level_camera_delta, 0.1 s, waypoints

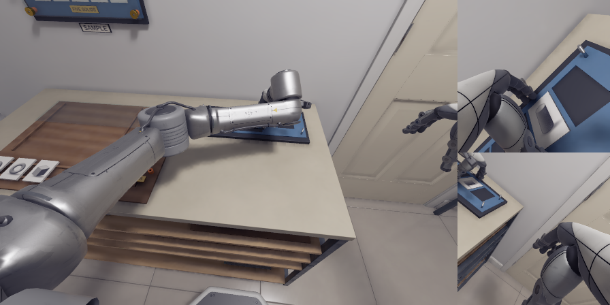R 478 349 331, 0 100 0, 2 0 100, 104, tips 9 -10 133, 25 112 135, 6 113 135, -11 113 131. L 142 484 617, -21 98 7, -12 5 -99, 89, tips 10 1 134, 26 -104 135, 7 -104 135, -11 -43 71. Base. Camera 515, 0 75 67, 100 0 0

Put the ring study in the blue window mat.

R500500500500500500500r500500500 L499468500500499500501t500500500i500500500m500500500r500500500 B500500500
